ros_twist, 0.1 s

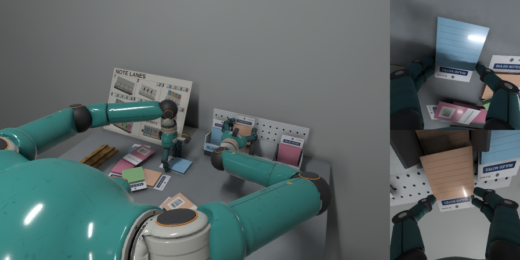R 686 -161 157, 100 1 -6, 0 99 13, 69, tips 0 -45 145, 12 42 146, -12 41 146. L 541 76 16, 1 0 -100, -99 -10 -1, 82, tips 0 50 146, 12 -49 147, -12 -49 147. Base. Camera -161 -363 690, 76 36 -54, 43 -90 -1

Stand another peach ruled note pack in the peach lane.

right_twist: {linear: {x: 0.007, y: 0.000, z: -0.117}, angular: {x: 0.00, y: 0.00, z: 0.00}}
right_gripper: {position: 0.055}
right_thumb: {thumb_x: 0.000, thumb_y: 0.000, thumb_z: 0.000}
right_index: {index_x: 0.000, index_y: 0.000, index_z: 0.000}
right_middle: {middle_x: 0.000, middle_y: 0.000, middle_z: 0.000}
left_twist: {linear: {x: 0.000, y: 0.000, z: 0.000}, angular: {x: 0.00, y: 0.00, z: 0.00}}
left_gripper: {position: 0.082}
left_thumb: {thumb_x: 0.000, thumb_y: 0.000, thumb_z: 0.000}
left_index: {index_x: 0.000, index_y: 0.000, index_z: 0.000}
left_middle: {middle_x: 0.000, middle_y: 0.000, middle_z: 0.000}
cmd_vel: {linear: {x: 0.000, y: 0.000}, angular: {z: 0.00}}
